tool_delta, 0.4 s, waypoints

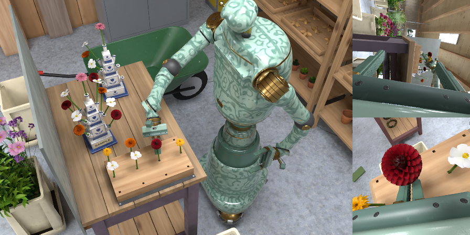R -119 1335 974, 12 68 -72, -99 4 -12, 5. L 349 1547 1049, -84 -17 -52, 9 -98 18, 110. Base. Camera 2330, -2 75 66, 100 3 0

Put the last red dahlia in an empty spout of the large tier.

R493511462486513519501 L500500500 B500500500
